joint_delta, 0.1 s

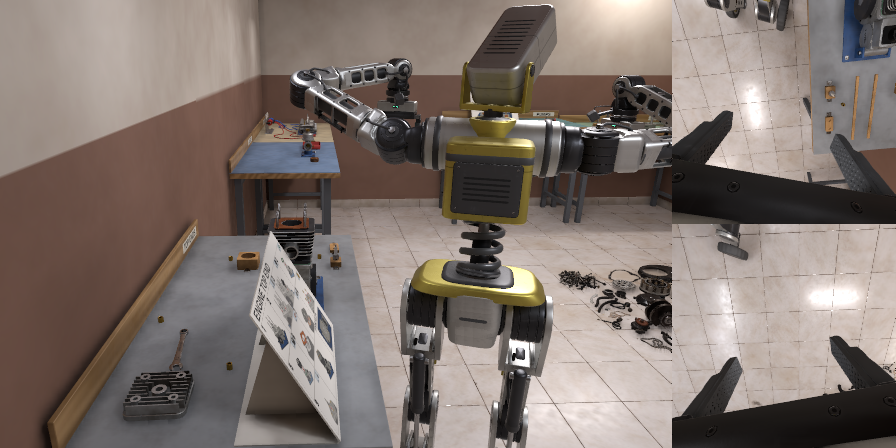R joints 93 68 -70 105 -83 111 -82, 404 -340 1140, 0 0 -100, 86 50 0, 100. L joints 144 64 -119 120 -61 98 -128, 334 270 1181, -1 0 -100, 0 100 0, 110. Torso joints 477. Base. Camera -1175 1 1431, 91 27 -32, 29 -96 0

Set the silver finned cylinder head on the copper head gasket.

R500497500499499500502500 L502503501502501502500500 B462499548
